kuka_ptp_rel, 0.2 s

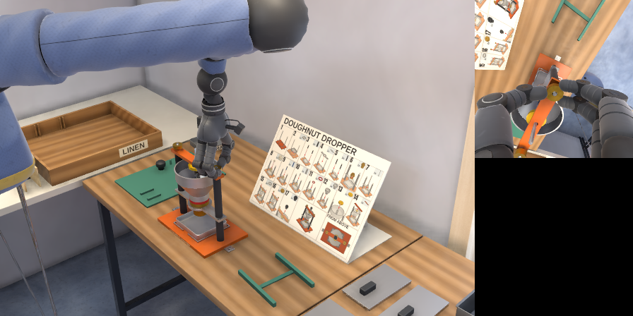R joints 103 50 -121 124 -68 -4 -38, 601 -283 242, -1 0 -100, -95 -32 1, 16, tips 0 -22 158, 15 17 160, -15 17 160. Torso joints 887. Base. Camera -269 -1366 1036, 58 66 -48, 74 -67 -3

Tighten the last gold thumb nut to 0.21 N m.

PTP_REL {A1 -1.14, A2 0.45, A3 1.70, A4 -0.13, A5 -1.15, A6 -0.08, A7 21.05}
GRIP(2.0)
